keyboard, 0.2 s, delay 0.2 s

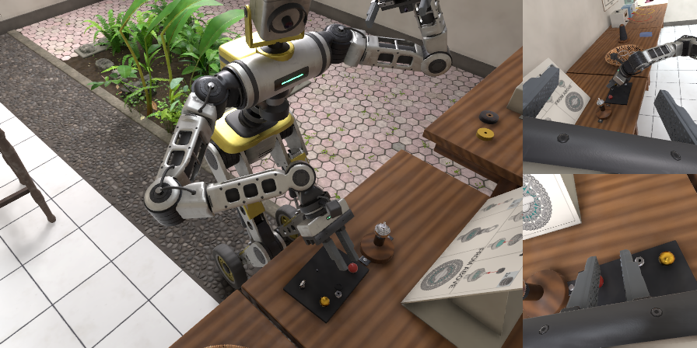R 165 748 474, 48 68 -55, -76 0 -65, 25. L 293 407 899, -39 19 -90, -80 41 43, 110. Base. Camera 835, -2 71 70, 100 2 0

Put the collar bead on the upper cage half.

R> a6 f4 s6 e2
